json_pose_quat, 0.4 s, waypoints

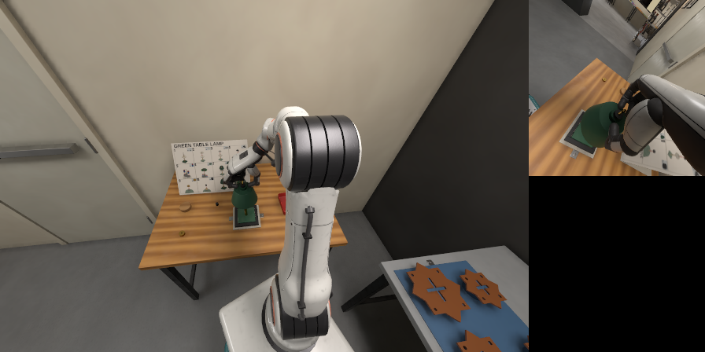R 532 -67 224, 1 1 -100, 37 93 1, 23, tips 24 35 155, 24 99 156, 9 61 101, -14 58 89, -31 57 79. Camera 14 115 797, 64 -36 -68, -49 -87 0
{"arm": {"position": [0.532, -0.067, 0.224], "rotation": [0.005, 0.190, 0.982, 0.004], "gripper": 0.023, "thumb": [0.024, 0.035, 0.155], "index": [0.024, 0.099, 0.156], "middle": [0.009, 0.061, 0.101], "ring": [-0.014, 0.058, 0.089], "little": [-0.031, 0.057, 0.079]}}

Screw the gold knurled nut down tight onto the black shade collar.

{"arm": {"position": [0.533, -0.061, 0.293], "thumb": [0.024, 0.036, 0.155], "index": [0.024, 0.098, 0.156], "middle": [0.009, 0.062, 0.105], "ring": [-0.014, 0.057, 0.094], "little": [-0.030, 0.056, 0.084]}}
